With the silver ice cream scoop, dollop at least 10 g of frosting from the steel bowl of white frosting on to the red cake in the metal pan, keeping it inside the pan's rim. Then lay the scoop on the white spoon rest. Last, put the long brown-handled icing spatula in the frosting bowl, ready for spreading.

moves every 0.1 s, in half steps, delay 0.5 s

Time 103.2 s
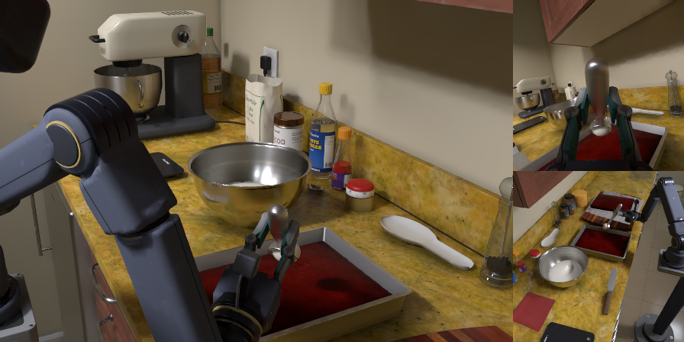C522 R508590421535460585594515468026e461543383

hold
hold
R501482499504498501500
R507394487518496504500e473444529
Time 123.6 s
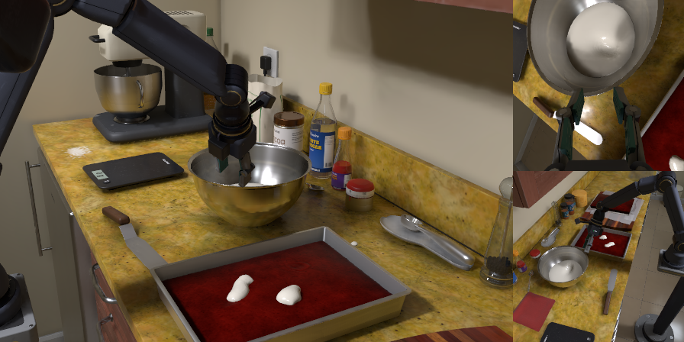C522 R488601502498585552582532452042e434515441

R437512522482470493500
R439514523482470493500
R440518525480470491500
R440522525480470491500
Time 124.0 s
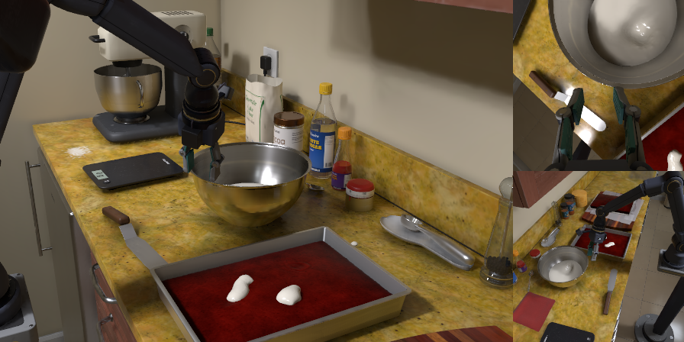C522 R473602507494593537593519469042e427513444

R440524525480470491500
R442526526480468491500
R443528528482468493500
R445532526482470493500
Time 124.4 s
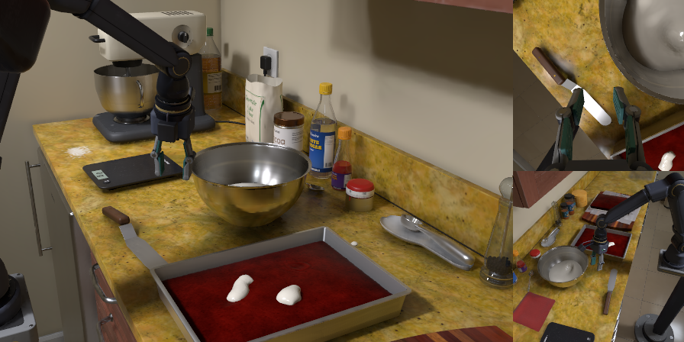C522 R459605512493597521599509490042e422513448

R446534525480470491500
R449536528482470490500
R449538528483470491500
R450540526482470493500
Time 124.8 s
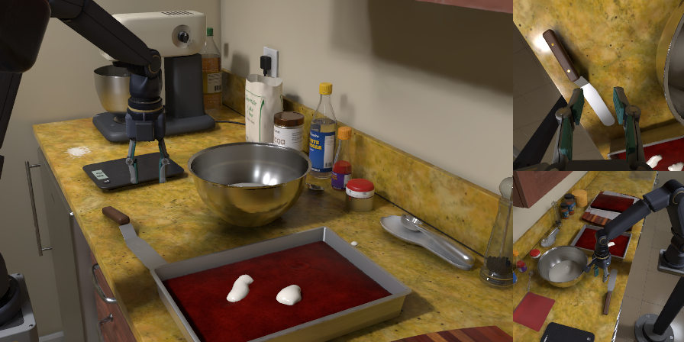C522 R444611519498600503599502516042e417517459

R453538523482472493500e487538547
R464530518486478494500e498530533
R479520512492486497500e504520521
R490510507e504510510
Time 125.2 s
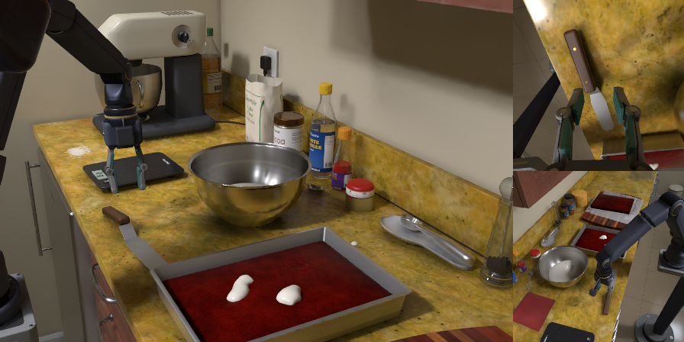C522 R433619524506599489592499539042e412523470

hold
hold
R504512499
R507526499
